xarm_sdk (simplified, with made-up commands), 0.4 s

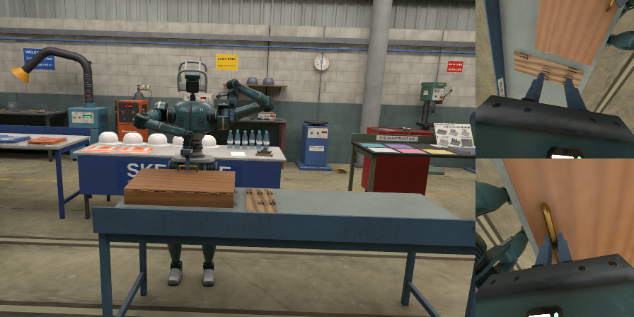R 274 -2 141, 10 -1 -100, 99 -2 10, 12. L 386 272 464, 22 -1 -98, -98 3 -22, 40. Base. Camera 2490 272 663, -98 2 -20, 1 100 3
right.set_servo_cartesian([273.7, -2.3, 140.6, 174.4, 0.2, 88.5])
right.set_gripper_position(93)
left.set_servo_cartesian([386.4, 272.0, 464.0, -167.3, 0.0, -92.0])
left.set_gripper_position(310)
base.move(0.0, 0.0, 0.0)

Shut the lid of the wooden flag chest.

right.set_servo_cartesian([268.7, -5.6, 136.2, 175.1, 1.1, 89.0])
right.set_gripper_position(72)
left.set_servo_cartesian([385.4, 271.2, 464.6, -167.3, 0.1, -92.0])
base.move(0.0, -0.1, 0.0)
